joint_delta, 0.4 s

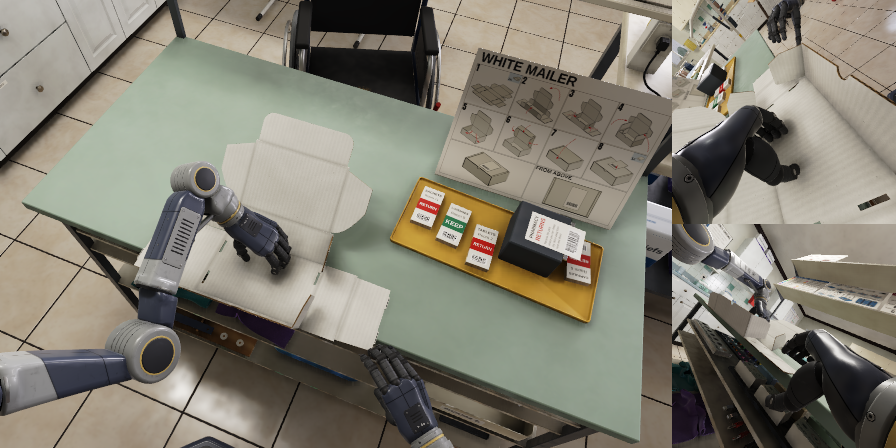R joints 48 10 6 82 89 -105 -88, 415 -285 860, 50 61 -61, 39 47 79, 74, tips 15 3 124, 21 90 125, 4 94 125, -13 96 122, -28 93 108. L joints -30 54 41 62 6 -106 -86, 546 15 868, 1 -1 -100, -1 100 -1, 52, tips 15 -13 124, 21 -80 126, 4 -81 125, -12 -81 122, -28 -83 109. Torso joints 548. Base. Camera 159 -271 1753, 51 17 -84, 37 -93 4

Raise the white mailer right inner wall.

R490548512276601465359487t500509500i500494500m500494500r500490500l500495502 L499492503497499508500502t503501500i500497500m500500500r500500500 B500500500
